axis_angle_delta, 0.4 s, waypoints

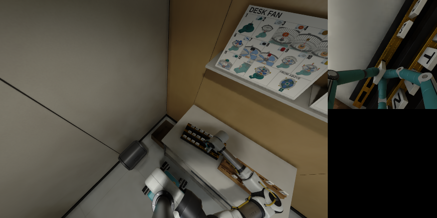R 500 -82 79, 0 0 -100, 99 15 0, 2, tips 0 -13 198, 3 3 197, -5 3 197. Base. Camera 35 40 1128, 41 38 -83, 67 -74 0

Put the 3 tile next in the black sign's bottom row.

position: 0.1 0.1 -1.1; rotation: -0.43 0.12 0.89 0.9; gripper: 3.4; thumb: 0.0 3.3 -1.5; index: -1.3 -2.6 -1.2; middle: 1.5 -2.5 -1.3
base: 0.0 0.0 0.0
